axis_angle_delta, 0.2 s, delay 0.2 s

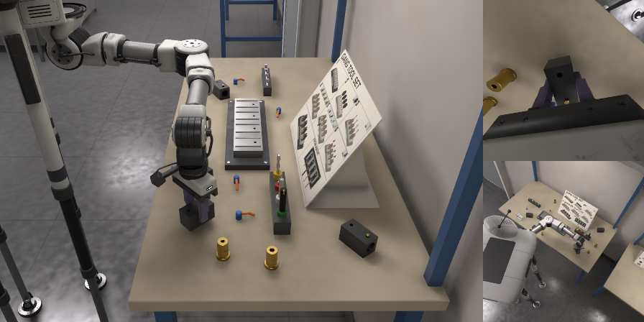R 403 -546 903, 1 1 -100, -30 95 0, 40. Base. Camera 159 -1310 1610, 35 74 -57, 90 -43 0

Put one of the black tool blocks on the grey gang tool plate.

position: 4.8 5.3 6.0; rotation: -0.01 -0.01 1.00 28.4; gripper: 3.0
base: 0.0 0.0 0.0
